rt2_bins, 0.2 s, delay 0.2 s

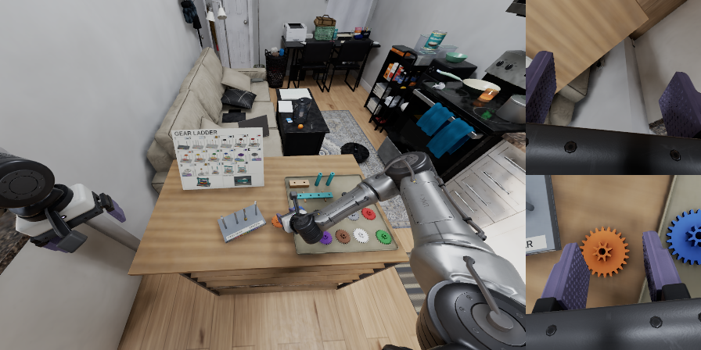R 421 -344 76, 68 -17 -71, -25 -97 -1, 50. L 585 137 376, 0 0 -100, 0 100 0, 94. Base. Head -40 50. Camera 219 -50 750, 49 -41 -77, -64 -77 0

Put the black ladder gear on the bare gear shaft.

0 109 95 125 128 127 127 121 128 128 128 128 128 128 0 128 128 128 128 128
